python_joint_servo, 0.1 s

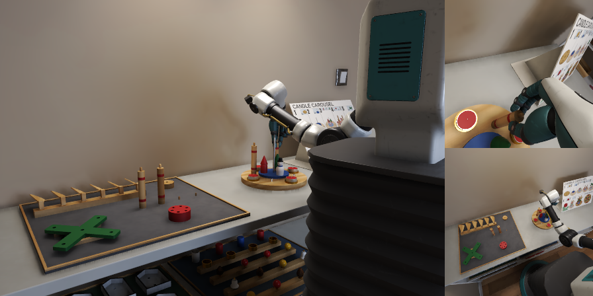R joints 35 -2 81 -35 -100 61, 549 -310 945, 0 4 -100, 34 -94 -3, 13, tips 15 33 125, 24 61 125, 7 61 125, -10 43 56, -22 42 51. Torso joints 377. Base. Camera -259 782 1205, 70 -69 -20, -70 -71 0
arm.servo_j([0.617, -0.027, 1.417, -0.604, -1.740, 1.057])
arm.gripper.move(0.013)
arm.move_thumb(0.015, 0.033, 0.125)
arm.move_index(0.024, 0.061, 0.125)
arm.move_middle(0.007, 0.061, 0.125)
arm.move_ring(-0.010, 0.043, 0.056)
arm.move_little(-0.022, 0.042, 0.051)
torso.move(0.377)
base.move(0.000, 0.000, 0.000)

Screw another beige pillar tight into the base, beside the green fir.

arm.servo_j([0.599, -0.021, 1.451, -0.585, -1.719, 0.996])
arm.gripper.move(0.010)
arm.move_thumb(0.015, 0.034, 0.125)
arm.move_ring(-0.010, 0.042, 0.056)
arm.move_little(-0.021, 0.042, 0.051)
